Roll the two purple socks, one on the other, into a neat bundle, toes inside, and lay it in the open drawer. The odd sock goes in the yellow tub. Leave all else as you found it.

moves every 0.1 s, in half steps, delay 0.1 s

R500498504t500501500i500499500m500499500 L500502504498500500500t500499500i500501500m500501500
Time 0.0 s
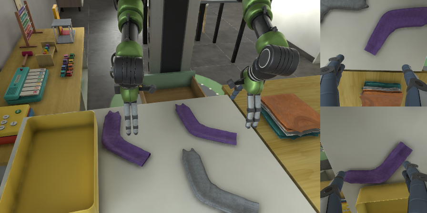C539 R481630396500600500516500401126t500425646i512574647m488574647e477546464 L577620398500600499484501599126t500575645i512426647m488426647e582538467

R500500500496504500500t500509500i500491500m500491500 L498500500498504500500t500491500i500509500m500509500
R499496492490510503500t500512500i500488500m500488500 L493494490492510502500t500488500i500512500m500512500
R497490482482520505500t500511500i500489500m500489500 L482488471482522503500t500489500i500511500m500511500
R496482472472532508500t500510499i500490499m500490499 L473482454474536506500t500489500i500511500m500511500
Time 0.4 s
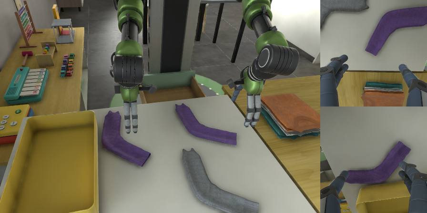C539 R481630395499600498513498401112t500435646i512564647m488564647e477546465 L576620397499600498487502599113t500566646i512436647m488436647e582538468

R496474464463546510500t500511500i500489500m500489500 L460476436464552506500t500489500i500511500m500511500
R495468458455558511500t500511500i500489500m500489500 L451470423458566507500t500489500i500511500m500511500
R493462458450570509500t500512500i500488500m500488500 L443466417456576507500t500489500i500511500m500511500
R494460462450578507500t500511500i500489500m500489500 L437466420456584505500t500489500i500511500m500511500
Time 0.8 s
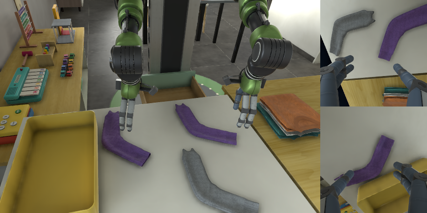C539 R480626389491598480490479403087t500447646i512551647m488551647e477548470 L570617386493598481513520597088t500553646i512448647m488448647e579538468

R494458472454584503500t500511500i500489500m500489500 L433464426460588501500t500489500i500511500m500511500
R497458482458586497500t500511500i500488500m500488500 L432464438464592496500t500489500i500511500m500511500
R500456496463588490500t500504500i500496500m500496500 L435464448469594492500t500499500i500501500m500501500
R503456510467590486500t500517497i500487498m500487498 L435464460473594488500t500489498i500508499m500508499
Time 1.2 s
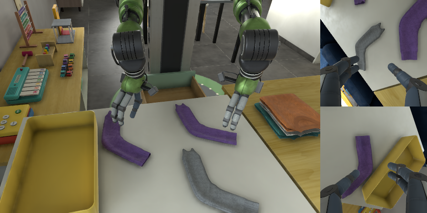C539 R479620383477590464452457424061t500460646i512538647m488538647e476551479 L560612373480592467554539575062t500540646i512461647m488461647e575537467

R507456522473590480500t500503500i500498500m500498500 L438464472479596483500t500496500i500504500m500504500
R512456533478590475500t500515497i500488498m500488498 L441464482485596479500t500489498i500509499m500509499
R519454545484590471500t500496501i500502501m500502501 L447462489488594475500t500478494i500519496m500519496
R525454555490590465500 L454462495492594470500t500501500i500501500m500501500
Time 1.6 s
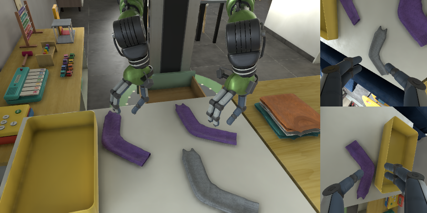C539 R480613386468588465419455462042t500471644i512530646m488530646e476553488 L550606368471591470586538534048t500532645i512467646m488467646e571536467

R534454566497588460500i500505501m500505501 L460462503498592466500i500496501m500496501
R543454573501586456500 L466462508502590462500
R551454581509582453500 L475464514505582460500
R558454589513580451500 L483468515506572462500i500498500m500498500
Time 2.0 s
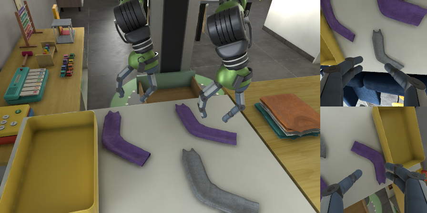C539 R485605396473593477404473506052t500465646i512534647m488534647e475553498 L543600368476595483597522487050t500534645i512467647m488467647e567535466

R560456588517572451500 L489472515506558468500
R557460585517564453500 L495480512504544476500
R551468571518550461500 L499486510503528484500
R540476556514536469500 L501494508501516490500
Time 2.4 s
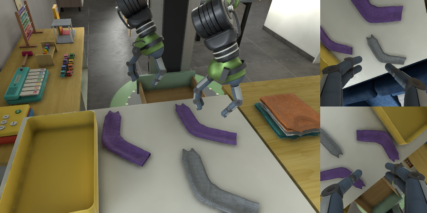C539 R494599409492599492409496541052t500465646i512534647m488534647e474553509 L542596370488599491591507458052t500535645i512466647m488466647e563535467

R526484538511524479500
R515492523
hold
hold
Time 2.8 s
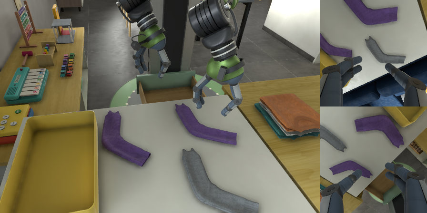C539 R498596414502600498415503553052t500465646i512534647m488534647e473553514 L542596370491599492589504454052t500535645i512466647m488466647e562535467

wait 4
R500504506 L502500508
hold
hold
R502502504
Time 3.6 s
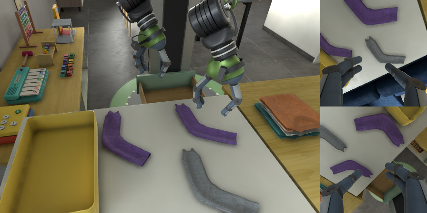C539 R499596415503600498415503553052t500465646i512534647m488534647e473553515 L542596370491599492589504454052t500535645i512466647m488466647e563535467

hold
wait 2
B500499499
B498491495
B496478489
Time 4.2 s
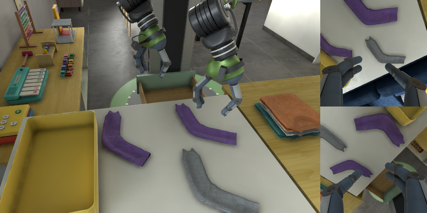C539 R499596415503600498415503553052t500465646i512534647m488534647e473553515 L542596370491599492589504454052t500535645i512466647m488466647e562535467

B493463482
B491454477
B490450475
B491452476
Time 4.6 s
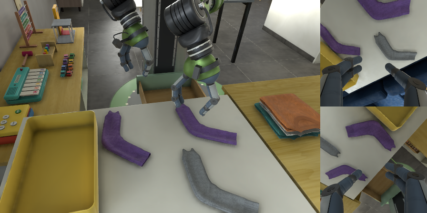C539 R481596417502600498418503557052t500465646i512534647m488534647e459553518 L522596370490599493586505450052t500535645i512466647m488466647e546535466

B492459480
B495473486
B498488494
hold
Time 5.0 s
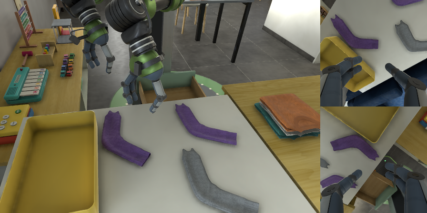C539 R454596421503600498422504562052t500465646i512534647m488534647e441553522 L492596372491599493583503445052t500535645i512466647m488466647e525535466

hold
hold
L493498505
hold
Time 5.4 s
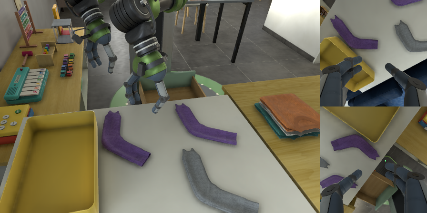C539 R457596420502600498422503562052t500465646i512534647m488534647e440553522 L495596371490599493583505445052t500535645i512466647m488466647e525535466

hold
hold
hold
hold
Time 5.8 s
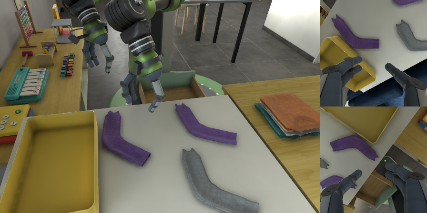C539 R454596421503600498422503562052t500465646i512534647m488534647e440553522 L492596372491599493583504445052t500535645i512466647m488466647e524535466

hold
hold
hold
hold
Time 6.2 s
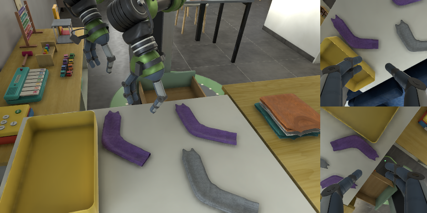C539 R455596420502600498422503562052t500465646i512534647m488534647e440553522 L493596371490599493583504445052t500535645i512466647m488466647e524535466

L501502506
R502510502e500514465 L503510506e493486471
R502522502e500526465 L505522505e493498469
R502538502e500542465 L505536503e493514469
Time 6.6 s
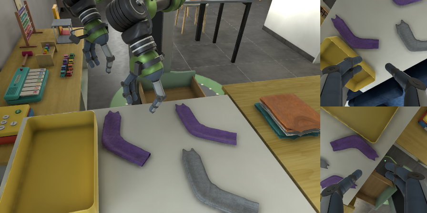C539 R455596420503600498422503562052t500465646i512534647m488534647e440553522 L493596372490599493583504445052t500535645i512466647m488466647e524535466

R501552504e500554465 L503550504e493524469
R501566504e498560468 L501564504e493530469
R501570504e498562468 L501568504e493532469
R501566504e498562468 L501564504e493534469
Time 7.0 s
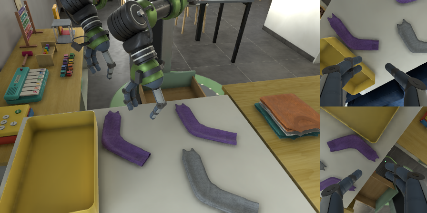C539 R455603420502600498422503562052t500465646i512534647m488534647e440559522 L493603372490599493583504445052t500535645i512466647m488466647e524542466

R503562504e498562468 L503560504e493534469
R503560504e500562467 L503558504e493534469
R502560502e500562467 L503560506e493534471
R500558502e500562467 L503556504e493534471
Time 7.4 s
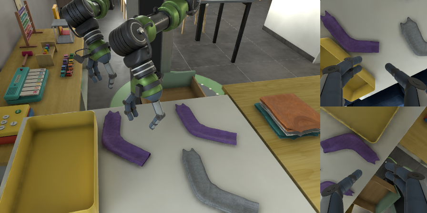C539 R455613420502600498422503562052t500465646i512534647m488534647e440568522 L493613372490599493583504445052t500535645i512466647m488466647e524550466

R500558502e500562467 L503556504e493536471
R501560504e500562467 L503556504e493536471
R501560504e499562470 L503558504e493536471
R501558504e499562470 L501558504e493536471
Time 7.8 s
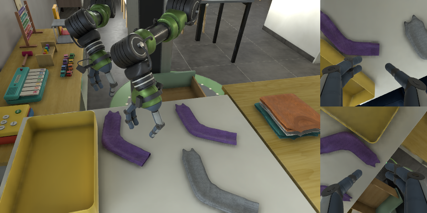C539 R455622420502600498422503562052t500465646i512534647m488534647e440577522 L493622372490599493583504445052t500535645i512466647m488466647e524559465

R501560504e499562470 L501558504e493536471
R500558502e499562470 L501556504e493536471
R500558502e499562470 L503556504e493536473
R502558502e499562470 L503558504e493536473
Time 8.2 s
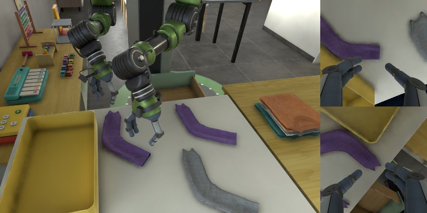C539 R455631421502600498422503562052t500465646i512534647m488534647e440586522 L493631372490599493583504445052t500535645i512466647m488466647e524568465

R502554502e499562470 L503554504e493538473
R503546504e498562468 L503544504e494538475
R500532502e499546470 L503530504e494522475
hold
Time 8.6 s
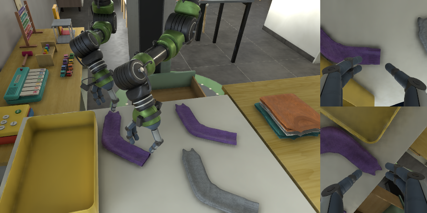C539 R455640420502600498422503562052t500465646i512534647m488534647e440595522 L493640372490599493583504445052t500535645i512466647m488466647e524577465

hold
L501502504
hold
hold
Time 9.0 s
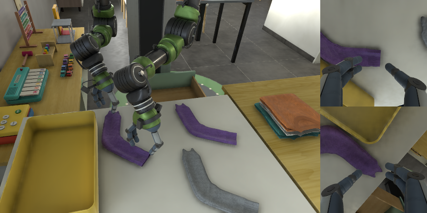C539 R455642420502600498422503562052t500465646i512534647m488534647e440598521 L493641372490599493583504445052t500535645i512466647m488466647e524580465

R501504504 L501502504
R500508502 L503506504
R500514502 L503512504
R500516500500498500500 L503514504
R500518498 L500516502
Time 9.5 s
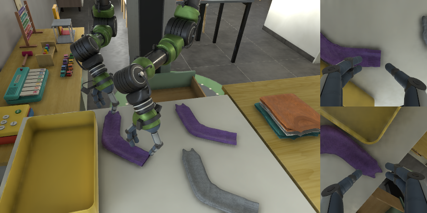C539 R455643420502600498422503562052t500465646i512534647m488534647e440598521 L493643372490599493583504445052t500535645i512466647m488466647e524580465

R500518498 L500516502500502500500
R500518498500498500500 L500514502
R500518500 L500514502
R500516500 L502514502
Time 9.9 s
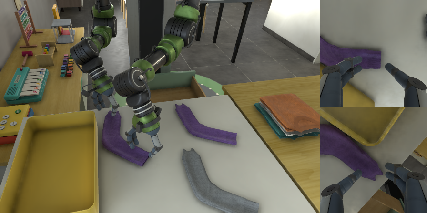C539 R455645420503600498421503561052t500465646i512534647m488534647e440599521 L493645371490599494583504444052t500535645i512466647m488466647e524580465

R500516500 L502514502
R500516498500498500500 L502516502
R500518498 L500516502
R500518498 L500516502
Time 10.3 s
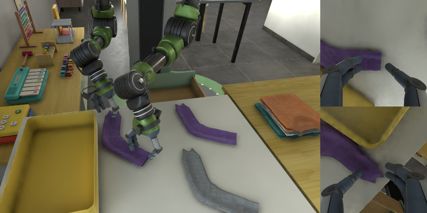C539 R454647419503600498420503561052t500465646i512534647m488534647e440599520 L493647371490599494583504444052t500535645i512466647m488466647e524579464

R500518500 L501516504
R500518502 L503514506
R500518502 L503514506
R500516502 L503514506
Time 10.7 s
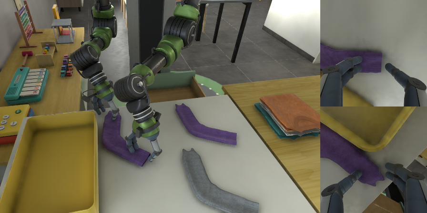C539 R454650419503600499420503560052t500465646i512534647m488534647e440599520 L493650371490599494583504444052t500535645i512466647m488466647e523579464

R500516502 L503516504
R500516502 L503514504
R501518504 L503514504
R501518504 L503514506
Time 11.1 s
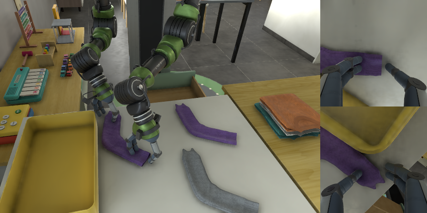C539 R454652419503600498420503560052t500465646i512534647m488534647e440599520 L493652371490599494583504444052t500535645i512466647m488466647e523578463

R500500502 L503498506
hold
R502498502
Lt500501501
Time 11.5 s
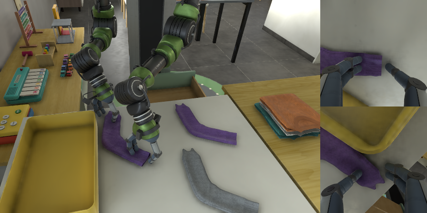C539 R454652418502600499420503560052t500465646i512534646m488534647e440599520 L493652371491599493583504444052t500535645i512466646m488466647e523578463

Lt500501501
hold
Rt500502500i500499500m500499500 Lt500499500i500501500m500501500
R502504502501498504500t500506499i500496499m500496499 L503500504502502502500t500494499i500504500m500504500
R502506502503498506500t500504500i500495500m500495500 L501502504t500488497i500509498m500509498
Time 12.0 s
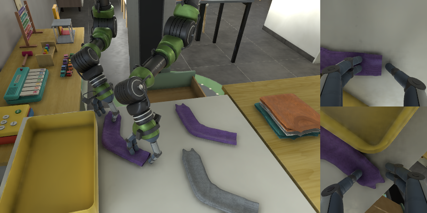C539 R454652419503600498420503560052t500465646i512534647m488534647e440599520 L493652371490599493583504444052t500535646i512466646m488466647e523579463

R504506501503498508500t500508498i500493499m500493499 L499502504t500478493i500517496m500517496
R506504499t500501500i500499500m500499500 L497502507502500502500t500479493i500517496m500517496
R506504499503500506500t500504500i500498500m500498500 L497500507501500504500t500481494i500516496m500516496
R508504499t500511498i500491499m500491499 L495498509t500493500i500508500m500508500
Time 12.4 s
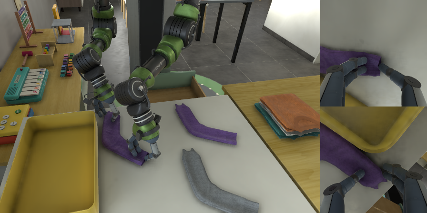C539 R455653418500600500420500559040t500471644i512529646m488529646e440599519 L493653371490599495582506443019t500516640i512480643m488480644e523578463

R508504499t500503501i500496500m500496500 L495498509501500504500t500502504i500501502m500501502
R508504499t500503501i500496500m500496500 L495498509503502504500
R508502497t500501500i500498500m500498500 L495498509t500505504i500498502m500498502
R508504497t500514495i500487497m500487497 L495498509
